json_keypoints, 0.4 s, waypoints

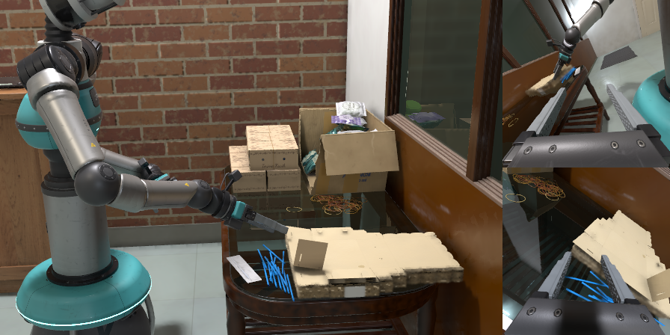R 526 -142 556, 84 19 -51, 39 -87 31, 58. L 238 117 546, 32 -94 -7, -88 -27 -38, 80. Camera 394 -1491 1144, 5 95 -30, 100 -6 -2
{"right": {"points": [425.8, -164.7, 617.9, 511.0, -107.9, 544.1, 541.5, -175.6, 568.6]}, "left": {"points": [199.6, 230.5, 554.6, 194.1, 103.5, 527.4, 282.6, 131.0, 565.0]}}

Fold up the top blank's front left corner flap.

{"right": {"points": [456.8, -164.3, 603.5, 542.1, -106.3, 530.9, 572.6, -174.3, 554.4]}, "left": {"points": [199.6, 230.5, 554.6, 194.0, 103.5, 527.4, 282.5, 131.0, 565.0]}}
